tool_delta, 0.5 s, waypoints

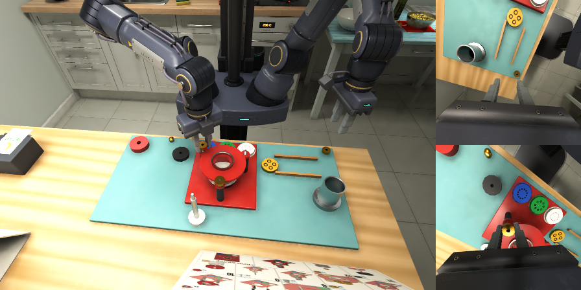R -57 506 471, 0 100 0, 85 0 52, 25. L 320 452 491, 0 100 0, -12 0 99, 37. Base. Camera 1495, -2 73 68, 100 3 0

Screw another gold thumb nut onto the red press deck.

R500500509500500500489 L500500500500500500500 B500500500
